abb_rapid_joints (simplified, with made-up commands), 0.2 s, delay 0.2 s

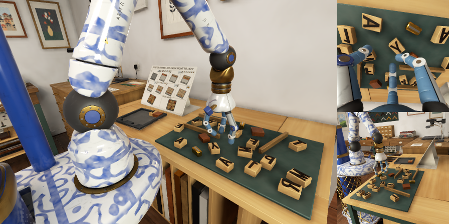R joints 19 18 1 123 1 38 -88, 419 -113 87, 3 1 -100, 37 93 2, 44, tips 0 -59 147, 13 8 146, -14 8 147. Torso joints 498. Base. Camera -40 -371 372, 62 70 -36, 73 -68 -7
MoveAbsJ [18.8,18.1,0.7,123.1,1.5,37.6,-87.8], v10, fine, tool0;
g_MoveTo 44.2;
Set_thumb [0.0,-58.6,146.6];
Set_index [13.4,7.8,146.5];
Set_middle [-14.1,8.1,147.0];
Set_torso [498.5];
Set_base [0.0,0.0,0.0];

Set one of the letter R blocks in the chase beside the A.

MoveAbsJ [33.4,22.6,-0.7,116.6,1.4,40.4,-117.4], v300, fine, tool0;
g_MoveTo 44.1;
Set_thumb [0.0,-59.5,146.5];
Set_index [13.5,7.8,146.4];
Set_middle [-13.8,8.0,146.9];
Set_base [0.1,-0.1,0.0];
